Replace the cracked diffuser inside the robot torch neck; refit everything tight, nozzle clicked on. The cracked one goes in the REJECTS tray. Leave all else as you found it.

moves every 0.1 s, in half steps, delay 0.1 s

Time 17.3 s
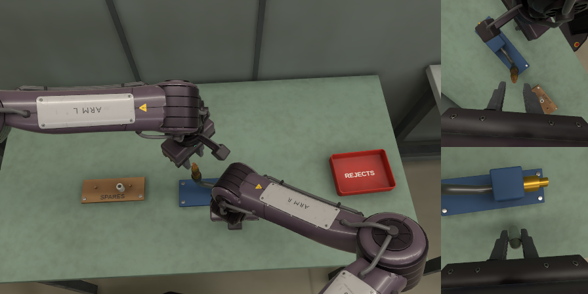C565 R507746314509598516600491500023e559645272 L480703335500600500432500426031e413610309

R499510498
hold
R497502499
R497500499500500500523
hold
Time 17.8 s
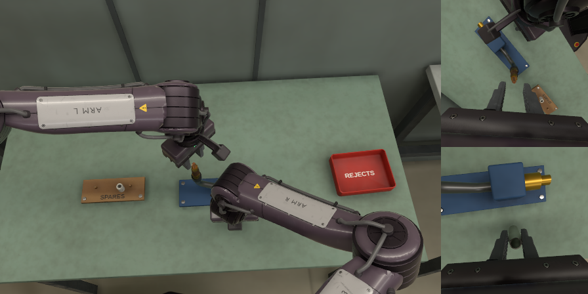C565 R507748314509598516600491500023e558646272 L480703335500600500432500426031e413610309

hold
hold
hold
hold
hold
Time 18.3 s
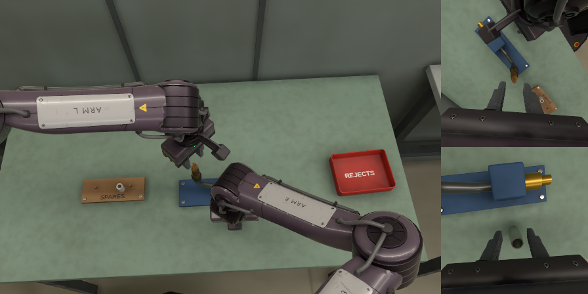C565 R507748314509598515600491500046e558646273 L480703335500600500432500426031e413610309

hold
hold
hold
R499480498
R499460498500500500491
R504444502503498501500
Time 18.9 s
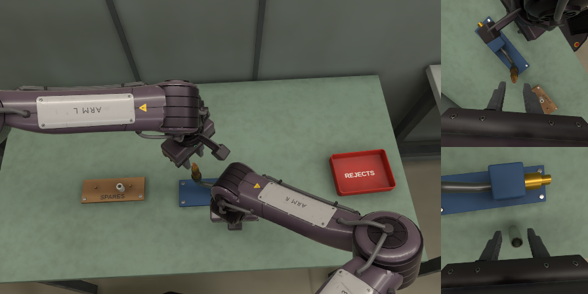C565 R507747314509598515600491500046e559646272 L480703335500600500432500426031e413610309

R511434507508496502500
R524432518517490506500
R537436527526486508500e554470430 L498500497
R542440529530484508500 L498508497500494500500
R541440532530484508500 L499518498500486500500
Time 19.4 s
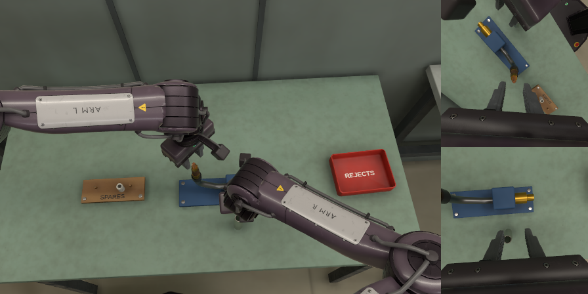C565 R512730318503596528600495506037e568638261 L480703335500600500432500426031e413610310

R541440532529484511500 L497528499500480500500
R538442529528484509500 L496534500500476500500
R530452524525488507500 L497532499500476500500
R521466516517492506500 L497528499502480499500
R511482507 L496524498502488499500
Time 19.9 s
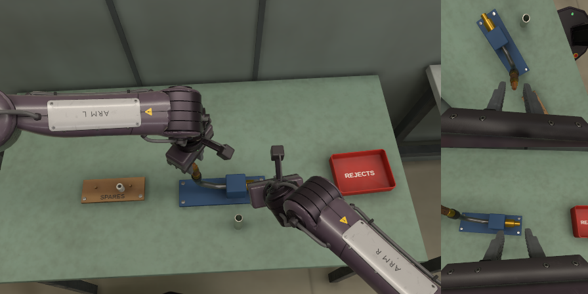C565 R524714327490585552598499520037e578636236 L480711335499600500448499415031e414616311

L496518498500496500469
R496498500502500499500 L497516499
L497514499
R498500497500500500500 L498508497
hold
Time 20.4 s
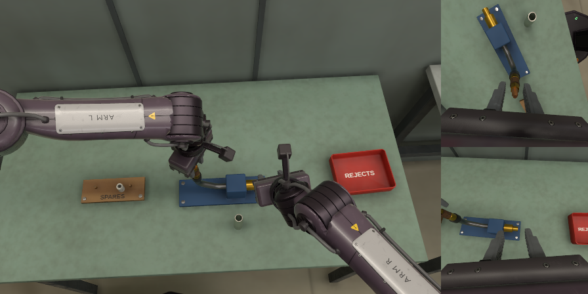C565 R525712328488582556598499521037e579637232 L480717336499600500452500412028e414619312

hold
hold
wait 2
L496498498501452497500
L496498498502404499500
L496498498500390500500e498520504
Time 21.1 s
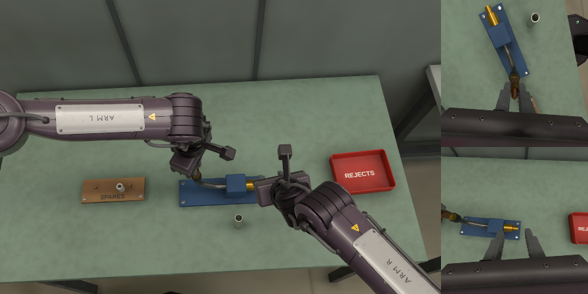C565 R525712328488582555598500521037e579637232 L480717335500600500466500406013e414621313

L498498497500388500500e500508500
L498498497500388500500e506504499
L498498497500388500500e508498498
L497498495500388500500e504504500
L497498495500388500500e504506500
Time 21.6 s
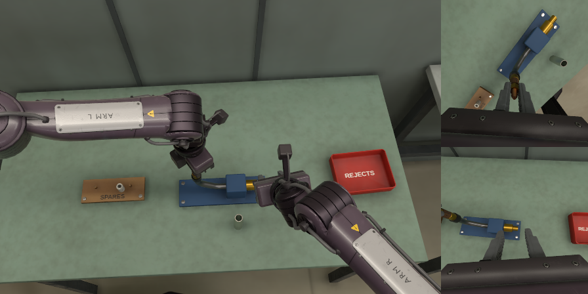C565 R525712328488582555598500521037e579637232 L480717336500600500567500426013e413623313

L497498495500388500500e506502499
L497498495500388500500e506500499
L497498495500388500500e506502499
L497498495500390500500e506502499
L498498497500390500500e504506500
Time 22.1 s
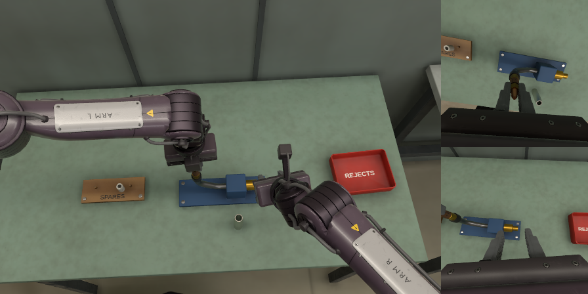C565 R525712328488582555598500521037e579637232 L480717336500600500597500525013e413623313

L498498497500388500500e506502499
L498498497500388500500e510496497
L498498497500388500500e506502499
L498498497500388500500e509506499
L498498497500388500500e506502499
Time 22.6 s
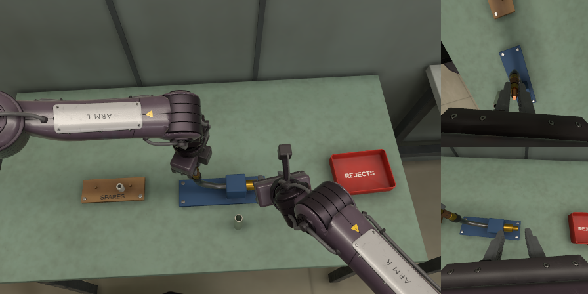C565 R525712328488582555598500521037e579637232 L480717336500600500524500597013e413623313

L498498497500390500500e509506499
L498498497500390500500e506502499
L498498497500388500500
L498498497500396500510
L498498497500436500500
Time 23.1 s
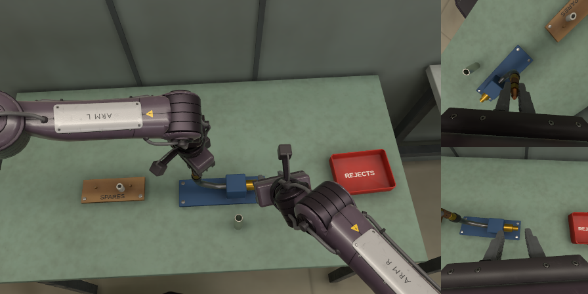C565 R525712328488582555598500521037e579637232 L480717335500600500426500567013e412624314

L498498497500478500500
hold
L497500499
hold
hold
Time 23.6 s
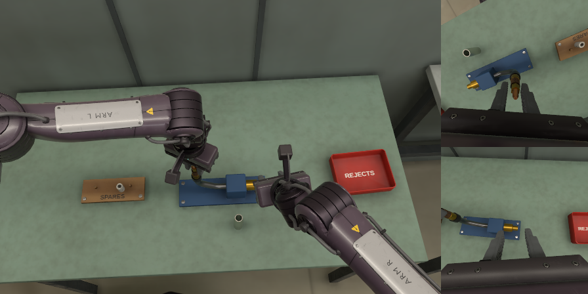C565 R525712328488582555598500521037e579637232 L480717335500600500410500543023e412627314

hold
hold
L498498497500548500500e515464489
L498498497500596500500
L496496498500612500500
